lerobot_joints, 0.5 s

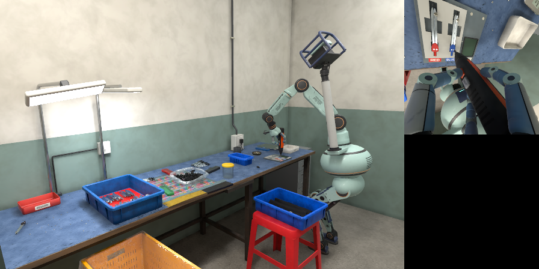R joints -33 27 105 -27 68 158, 341 138 152, -16 -51 -84, -24 -81 54, 39, tips 0 -28 145, 24 13 146, -25 13 146. Torso joints 186. Base. Camera -811 2046 622, 73 -66 -18, -67 -74 -3
{"j1.pos": -33.3, "j2.pos": 27.3, "j3.pos": 105.1, "j4.pos": -27.4, "j5.pos": 68.4, "j6.pos": 158.2, "grip.pos": 28, "thumb_x.pos": 0.0, "thumb_y.pos": -27.7, "thumb_z.pos": 144.9, "index_x.pos": 24.4, "index_y.pos": 12.8, "index_z.pos": 146.2, "middle_x.pos": -24.6, "middle_y.pos": 12.7, "middle_z.pos": 146.0, "t1.pos": 186.2, "forward.pos": 0.0, "left.pos": 0.0, "turn_left.pos": 0.0}

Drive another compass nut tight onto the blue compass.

{"j1.pos": -33.3, "j2.pos": 27.3, "j3.pos": 105.1, "j4.pos": -27.3, "j5.pos": 68.6, "j6.pos": 158.2, "grip.pos": 17, "thumb_x.pos": 0.0, "thumb_y.pos": -25.2, "thumb_z.pos": 144.0, "index_x.pos": -0.5, "index_y.pos": 8.7, "index_z.pos": 135.2, "middle_x.pos": 0.4, "middle_y.pos": 8.7, "middle_z.pos": 135.0, "t1.pos": 186.2, "forward.pos": 0.2, "left.pos": 0.0, "turn_left.pos": 0.0}
